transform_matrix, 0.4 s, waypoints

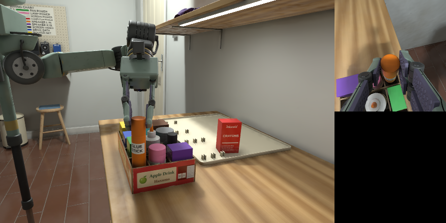R 552 -416 954, -14 -70 -71, -98 19 1, 28. Base. Camera 495 -831 1082, 26 93 -26, 96 -27 2
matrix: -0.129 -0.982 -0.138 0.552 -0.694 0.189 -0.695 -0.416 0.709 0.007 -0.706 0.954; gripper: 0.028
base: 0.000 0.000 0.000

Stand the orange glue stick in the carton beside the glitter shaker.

matrix: -0.129 -0.982 -0.138 0.552 -0.693 0.189 -0.696 -0.415 0.709 0.006 -0.705 0.914; gripper: 0.019
